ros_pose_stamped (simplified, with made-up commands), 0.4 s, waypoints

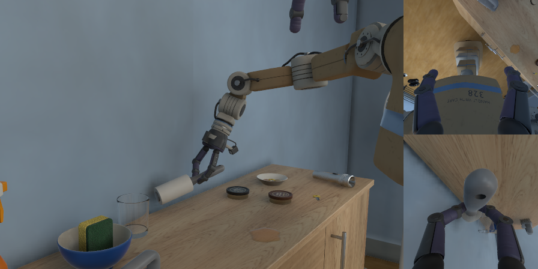R 358 -646 94, 47 19 -86, -35 94 1, 15, tips 0 -13 145, 0 18 146. L 279 -53 480, 0 0 -100, 0 -100 0, 126, tips 0 75 146, 0 -74 147. Camera 525 510 415, -15 -98 -16, -99 15 0
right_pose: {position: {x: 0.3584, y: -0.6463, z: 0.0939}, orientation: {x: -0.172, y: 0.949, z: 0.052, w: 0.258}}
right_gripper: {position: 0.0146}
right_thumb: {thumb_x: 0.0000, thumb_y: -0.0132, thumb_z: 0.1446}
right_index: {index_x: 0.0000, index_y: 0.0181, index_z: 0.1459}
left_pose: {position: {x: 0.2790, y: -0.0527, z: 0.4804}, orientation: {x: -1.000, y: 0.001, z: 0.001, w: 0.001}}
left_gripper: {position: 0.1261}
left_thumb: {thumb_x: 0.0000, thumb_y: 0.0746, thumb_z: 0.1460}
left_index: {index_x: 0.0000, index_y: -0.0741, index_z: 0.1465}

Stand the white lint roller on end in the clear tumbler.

right_pose: {position: {x: 0.3740, y: -0.6305, z: 0.1402}, orientation: {x: -0.365, y: 0.919, z: 0.015, w: 0.146}}
right_gripper: {position: 0.0003}
right_thumb: {thumb_x: 0.0000, thumb_y: 0.0192, thumb_z: 0.1226}
right_index: {index_x: 0.0000, index_y: -0.0319, index_z: 0.1089}
left_pose: {position: {x: 0.2788, y: -0.0529, z: 0.4804}, orientation: {x: -1.000, y: 0.001, z: 0.001, w: 0.001}}
